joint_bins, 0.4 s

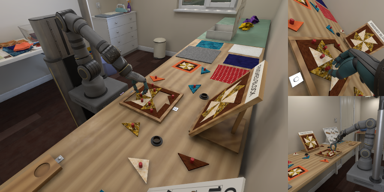R joints -9 -14 -16 130 27 33 -48, 418 13 49, 2 2 -100, 93 36 2, 17, tips 13 25 104, 17 55 105, 3 54 105. Torso joints 357. Base. Camera 782 -443 462, -48 64 -60, 82 57 -5

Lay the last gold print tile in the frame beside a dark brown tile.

149 156 119 95 115 127 158 75 127 127 128 128 128 128 128 128 128 128 128 128 128
